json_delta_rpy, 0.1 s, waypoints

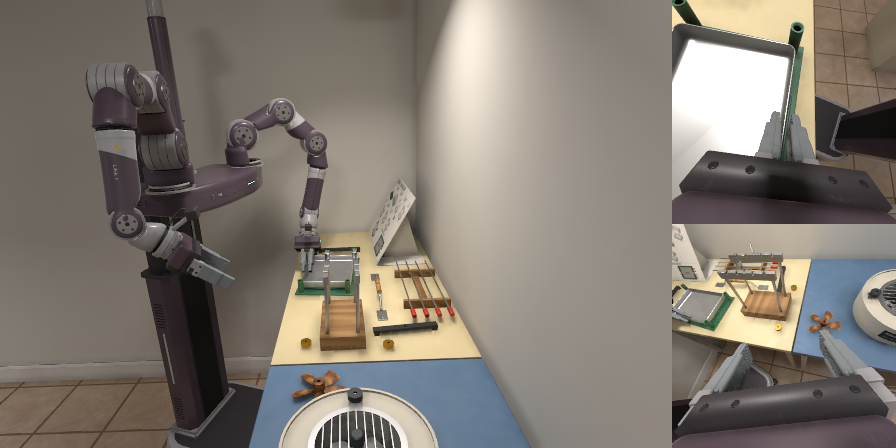R 331 -361 270, 58 49 -65, 64 -77 -1, 94. L 270 191 33, 16 -60 -78, -97 -24 -2, 14. Base. Camera 866 -1042 631, -34 89 -30, 94 34 -5

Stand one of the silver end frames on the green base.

{"right": {"position": {"x": -0.2, "y": 0.5, "z": 0.2}, "rotation": {"roll": 0.6, "pitch": 0.3, "yaw": -0.1}}, "left": {"position": {"x": -0.5, "y": 5.3, "z": 15.0}, "rotation": {"roll": 0.4, "pitch": -0.3, "yaw": -0.1}}}
